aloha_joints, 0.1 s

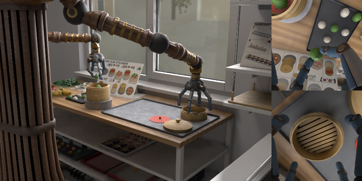R joints 66 71 -101 59 78 -71 -96, 682 -667 83, 0 0 -100, -6 100 0, 185, tips 0 -102 179, 103 0 179, 0 103 179, -103 0 179. L joints 38 69 -93 94 66 -89 22, 707 151 193, 3 4 -100, -82 58 0, 30, tips 0 24 179, 137 0 164, 0 -25 178, -135 0 167. Torso joints 490. Base. Camera -1127 -1369 670, 82 52 -25, 53 -85 0
[0.665, 1.202, -1.628, 1.641, 1.144, -1.555, 0.375, 0.15, 0.000, 0.024, 0.179, 0.137, 0.000, 0.164, 0.000, -0.025, 0.178, -0.135, 0.000, 0.167, 1.144, 1.235, -1.767, 1.030, 1.370, -1.230, -1.680, 0.95, 0.000, -0.102, 0.179, 0.103, 0.000, 0.179, 0.000, 0.103, 0.179, -0.103, 0.000, 0.179, 0.490, 0.000, 0.000, 0.000]

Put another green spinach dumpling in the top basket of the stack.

[0.652, 1.193, -1.632, 1.749, 1.144, -1.595, 0.441, 0.13, 0.000, 0.023, 0.178, 0.136, 0.000, 0.166, 0.000, -0.022, 0.177, -0.140, 0.000, 0.162, 1.144, 1.235, -1.768, 1.030, 1.369, -1.229, -1.680, 0.95, 0.000, -0.102, 0.179, 0.102, 0.000, 0.179, 0.000, 0.103, 0.179, -0.102, 0.000, 0.179, 0.491, 0.000, 0.000, 0.000]
